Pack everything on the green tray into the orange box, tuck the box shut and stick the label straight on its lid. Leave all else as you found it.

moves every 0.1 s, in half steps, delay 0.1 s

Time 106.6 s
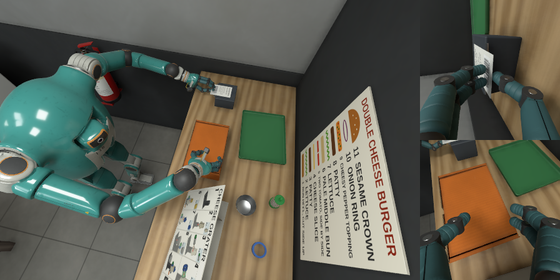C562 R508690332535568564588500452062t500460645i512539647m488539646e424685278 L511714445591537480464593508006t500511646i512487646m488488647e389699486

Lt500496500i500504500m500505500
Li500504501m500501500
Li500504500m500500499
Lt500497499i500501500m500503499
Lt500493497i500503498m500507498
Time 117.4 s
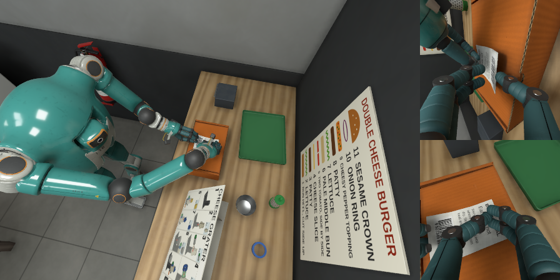C562 R515707356534571562588500452000t500495645i512503646m488503644e427686295 L490705360583553481448585511015t500517645i512485646m488485647e415726417

hold
Rt500502499
hold
hold
hold
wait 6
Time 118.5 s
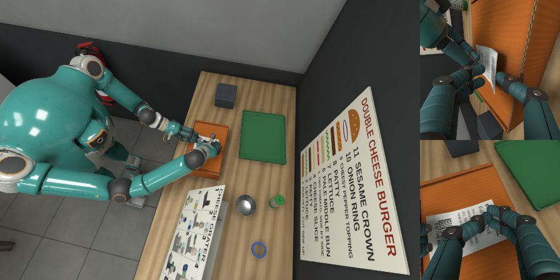C562 R515707356534571562588500452000t500495645i512503646m488503644e427686295 L490705360583553481448585511015t500517645i512485646m488485647e415726417

hold
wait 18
L498500501
L496500501
L496500501
L496502501
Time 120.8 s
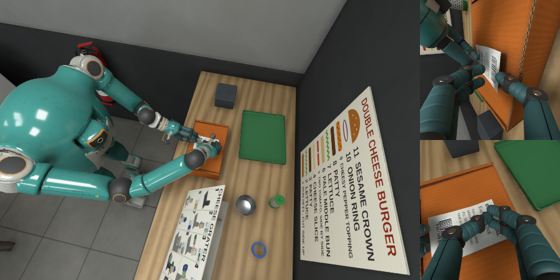C562 R515707356534571562588500452000t500495645i512503646m488503644e427686295 L489705360583553481448585511015t500517645i512485646m488485647e415726417

Ri500498499m500503501 L494502502
Rt500501499 L491500502
L491500502
Rm500503502 L493502500
L496502501
